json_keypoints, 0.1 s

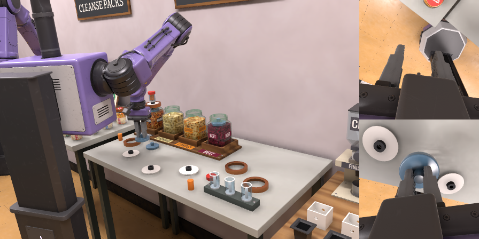R 370 -122 109, 0 0 -100, 7 -100 0, 17. L 379 330 262, 0 0 -100, 0 -100 0, 46. Base. Camera -824 -778 593, 89 35 -30, 34 -94 -9
{"right": {"points": [369.8, -121.8, 228.9, 368.4, -103.2, 108.9, 370.9, -139.9, 108.8]}, "left": {"points": [379.6, 330.1, 381.9, 379.4, 296.8, 262.0, 379.4, 363.0, 261.9]}, "base": [0.0, 0.0, 0.000]}

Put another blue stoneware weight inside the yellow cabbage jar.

{"right": {"points": [429.7, -130.9, 258.4, 428.7, -115.9, 138.4, 430.8, -145.6, 138.4]}, "left": {"points": [380.1, 330.3, 381.9, 379.8, 297.0, 261.9, 379.8, 363.2, 261.8]}, "base": [0.1, 0.0, 0.000]}
